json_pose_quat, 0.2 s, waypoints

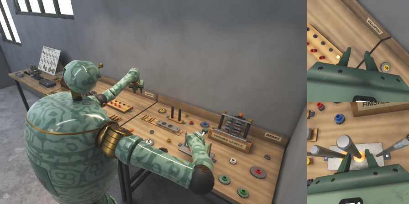R 518 -385 888, 61 11 -78, 18 -98 0, 43. L 700 247 996, 41 26 -87, 53 -85 0, 41. Base. Camera -255 -688 1648, 67 55 -49, 63 -78 -2
{"right": {"position": [0.518, -0.385, 0.888], "rotation": [0.029, -0.940, -0.085, -0.329], "gripper": 0.043}, "left": {"position": [0.700, 0.247, 0.996], "rotation": [0.071, -0.930, -0.267, -0.243], "gripper": 0.041}, "base": [0.000, 0.000, 0.000]}

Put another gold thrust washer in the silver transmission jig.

{"right": {"position": [0.518, -0.386, 0.925], "rotation": [0.029, -0.940, -0.085, -0.328]}, "left": {"position": [0.700, 0.222, 0.997], "rotation": [0.075, -0.929, -0.266, -0.245]}}
